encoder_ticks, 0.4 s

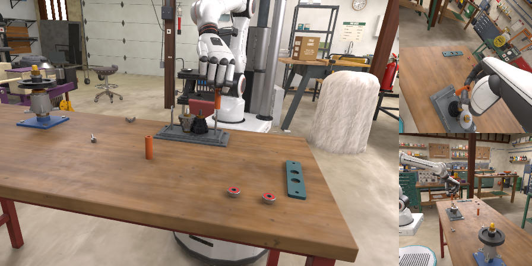R joints -1 -17 121 16 59 -76, 489 110 156, 4 -2 -100, 70 71 1, 4, tips 25 48 154, 26 83 156, 9 64 89, -14 60 80, -31 60 72. Torso joints 357. Base. Camera 1264 429 334, -84 -41 -35, -46 89 5
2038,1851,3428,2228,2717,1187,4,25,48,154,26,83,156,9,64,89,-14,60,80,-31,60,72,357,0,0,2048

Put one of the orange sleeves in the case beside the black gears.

2033,1852,3467,2257,2661,1175,0,26,61,148,28,70,150,9,64,89,-14,60,79,-31,60,72,357,0,0,2048
